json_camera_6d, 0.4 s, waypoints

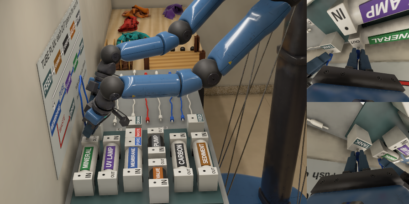R -226 39 1484, -32 94 9, 72 31 -62, 13. L -220 101 1370, -42 64 64, -48 44 -76, 13. Base. Camera 848, -3 -88 -48
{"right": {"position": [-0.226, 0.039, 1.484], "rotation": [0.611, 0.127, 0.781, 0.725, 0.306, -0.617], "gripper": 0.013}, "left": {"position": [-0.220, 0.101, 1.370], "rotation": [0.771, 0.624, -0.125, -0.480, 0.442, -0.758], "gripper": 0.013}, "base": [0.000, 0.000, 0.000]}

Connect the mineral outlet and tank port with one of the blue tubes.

{"right": {"position": [-0.226, 0.050, 1.491], "rotation": [0.612, 0.119, 0.782, 0.725, 0.310, -0.615], "gripper": 0.000}, "left": {"position": [-0.219, 0.112, 1.376], "rotation": [0.771, 0.625, -0.124, -0.480, 0.441, -0.758], "gripper": 0.000}, "base": [0.000, 0.000, 0.000]}
